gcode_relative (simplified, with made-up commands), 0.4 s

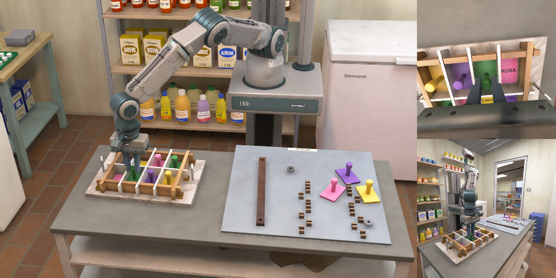R 584 -383 77, 0 0 -100, -5 -100 0, 18. Base. Camera 1835 69 1009, -83 -14 -54, -14 99 -3

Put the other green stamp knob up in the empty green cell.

G91 G1 X0.4 Y-0.2 Z-9.2 A0.0 B0.0 C0.0 S0.1
